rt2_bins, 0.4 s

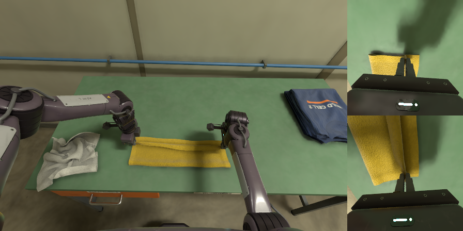R 514 -236 832, 0 0 -100, 100 -5 0, 4. L 533 194 832, 0 0 -100, 100 -5 0, 4. Base. Head 0 52. Camera 133 0 1559, 61 0 -79, 0 -100 0

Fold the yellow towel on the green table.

0 130 128 125 128 130 128 255 131 128 124 127 129 128 255 128 128 128 128 128
